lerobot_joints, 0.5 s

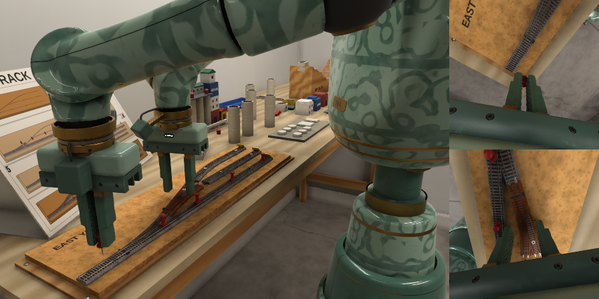R joints 71 -6 -94 53 -134 90 -30, 479 53 33, 0 1 -100, 91 -41 -1, 35. L joints 77 30 -90 55 -123 89 -109, 578 273 68, 0 0 -100, -94 34 0, 9. Torso joints 425. Base. Camera 462 708 318, -10 -94 -31, -99 12 -3
{"right_j1.pos": 70.9, "right_j2.pos": -6.0, "right_j3.pos": -93.6, "right_j4.pos": 53.2, "right_j5.pos": -134.2, "right_j6.pos": 90.2, "right_j7.pos": -30.1, "right_grip.pos": 32, "left_j1.pos": 76.6, "left_j2.pos": 29.5, "left_j3.pos": -90.1, "left_j4.pos": 54.9, "left_j5.pos": -123.4, "left_j6.pos": 88.5, "left_j7.pos": -109.3, "left_grip.pos": 8, "t1.pos": 424.7, "forward.pos": 0.0, "left.pos": 0.0, "turn_left.pos": 0.0}

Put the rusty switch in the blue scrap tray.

{"right_j1.pos": 68.9, "right_j2.pos": -7.4, "right_j3.pos": -93.8, "right_j4.pos": 49.0, "right_j5.pos": -134.1, "right_j6.pos": 87.7, "right_j7.pos": -31.3, "right_grip.pos": 32, "left_j1.pos": 76.6, "left_j2.pos": 29.5, "left_j3.pos": -90.1, "left_j4.pos": 55.0, "left_j5.pos": -123.4, "left_j6.pos": 88.6, "left_j7.pos": -109.3, "left_grip.pos": 0, "t1.pos": 424.7, "forward.pos": 0.0, "left.pos": 0.2, "turn_left.pos": 0.0}
